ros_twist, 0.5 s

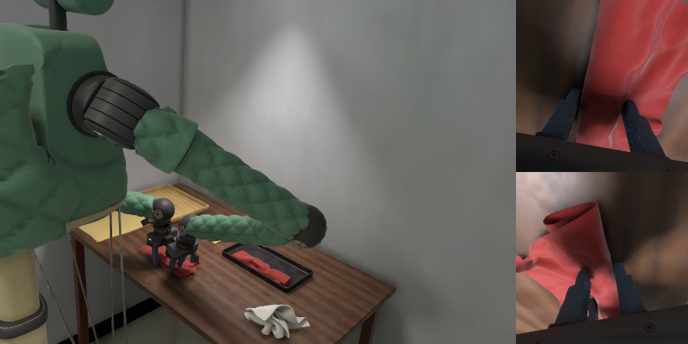R 455 28 27, 0 37 -93, -100 -1 0, 29. L 455 110 14, 0 0 -100, 100 1 0, 50. Base. Camera -443 -1088 957, 71 60 -35, 67 -74 9

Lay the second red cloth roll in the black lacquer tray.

right_twist: {linear: {x: 0.000, y: -0.001, z: -0.001}, angular: {x: 0.00, y: -0.01, z: 0.00}}
right_gripper: {position: 0.021}
left_twist: {linear: {x: 0.000, y: 0.000, z: 0.002}, angular: {x: 0.00, y: 0.00, z: 0.00}}
left_gripper: {position: 0.044}
cmd_vel: {linear: {x: 0.000, y: 0.000}, angular: {z: 0.000}}
